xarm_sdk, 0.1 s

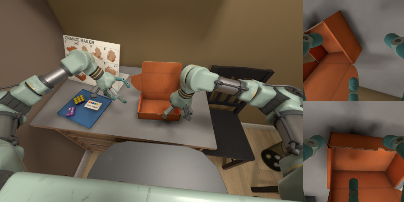R 432 -76 115, 7 14 -99, 31 94 16, 100, tips 0 -58 147, 50 29 147, -51 29 146. L 497 203 135, 2 -51 -86, -5 86 -51, 104, tips 0 60 146, 52 -30 147, -52 -30 147. Base. Head 5 52. Camera 101 8 614, 61 5 -79, 9 -100 0
right.set_servo_cartesian([431.9, -75.9, 114.7, 171.0, 1.1, 161.6])
right.set_gripper_position(597)
right.move_thumb(0.0, -57.8, 146.6)
right.move_index(49.8, 28.8, 146.9)
right.move_middle(-50.6, 29.4, 146.3)
left.set_servo_cartesian([497.3, 202.5, 134.7, -149.1, -0.5, -177.2])
left.set_gripper_position(623)
left.move_thumb(0.0, 60.3, 146.2)
left.move_index(52.1, -29.6, 146.5)
left.move_middle(-52.1, -29.9, 146.6)
base.move(0.0, 0.0, 0.0)
head.move(5.0, 52.0)

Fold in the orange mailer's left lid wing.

right.set_servo_cartesian([463.4, -38.3, 107.5, 175.5, -0.4, 155.1])
right.set_gripper_position(600)
right.move_thumb(0.0, -58.0, 147.1)
right.move_index(49.6, 28.9, 146.7)
right.move_middle(-50.6, 29.3, 146.3)
left.set_servo_cartesian([497.6, 216.5, 134.7, -147.5, 0.0, -178.9])
left.set_gripper_position(628)
left.move_thumb(0.0, 60.4, 146.1)
left.move_index(52.4, -29.6, 146.5)
left.move_middle(-52.3, -29.9, 146.5)
head.move(5.2, 52.0)
